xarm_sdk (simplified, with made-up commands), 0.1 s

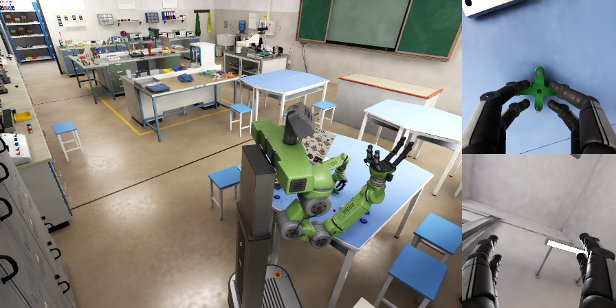R 325 -239 763, -9 -8 99, -99 -8 -9, 126, tips 18 -74 147, 18 74 147, -18 74 147, -18 -74 147. L 632 377 36, 0 0 -100, -100 -1 0, 30, tips 18 23 147, 18 -22 146, -18 -23 147, -18 23 147. Base. Camera -426 -949 1233, 17 84 -51, 98 -19 0
right.set_servo_cartesian([325.4, -239.0, 763.1, -5.3, -4.4, 94.9])
right.set_gripper_position(850)
right.move_thumb(18.4, -73.9, 146.6)
right.move_index(18.4, 73.8, 146.7)
right.move_middle(-18.4, 73.8, 146.7)
right.move_ring(-18.4, -73.8, 146.7)
left.set_servo_cartesian([632.2, 377.5, 35.5, -179.9, 0.2, -89.5])
left.set_gripper_position(199)
left.move_thumb(18.3, 23.2, 146.8)
left.move_index(18.4, -22.4, 146.4)
left.move_middle(-18.4, -22.8, 146.6)
left.move_ring(-18.4, 22.9, 146.6)
base.move(0.0, 0.0, 0.0)

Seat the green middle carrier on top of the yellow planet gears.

right.set_servo_cartesian([325.5, -239.1, 763.1, -5.3, -4.3, 94.9])
right.move_thumb(18.4, -73.8, 146.7)
right.move_index(18.4, 73.6, 146.7)
right.move_middle(-18.4, 73.6, 146.7)
right.move_ring(-18.4, -73.6, 146.7)
left.set_servo_cartesian([632.3, 377.2, 25.3, -179.7, 0.2, -89.6])
left.set_gripper_position(202)
left.move_thumb(18.3, 23.6, 146.4)
left.move_index(18.4, -22.7, 146.4)
left.move_middle(-18.4, -22.5, 147.0)
left.move_ring(-18.4, 22.5, 146.7)
base.move(0.1, 0.3, 0.0)
